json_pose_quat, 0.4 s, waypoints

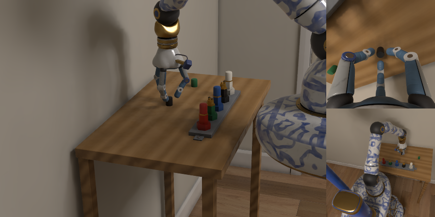R 531 -126 36, 0 0 -100, 88 48 0, 32, tips 0 -24 146, 21 12 147, -21 12 146. Base. Camera -12 1306 625, 34 -86 -38, -93 -35 -3
{"arm": {"position": [0.531, -0.126, 0.036], "rotation": [0.001, 0.508, 0.861, 0.000], "gripper": 0.032, "thumb": [0.000, -0.024, 0.146], "index": [0.021, 0.012, 0.147], "middle": [-0.021, 0.012, 0.146]}, "base": [0.000, 0.000, 0.000]}

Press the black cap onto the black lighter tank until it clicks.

{"arm": {"position": [0.531, -0.126, 0.027], "thumb": [0.000, -0.024, 0.147], "index": [0.020, 0.012, 0.146]}}
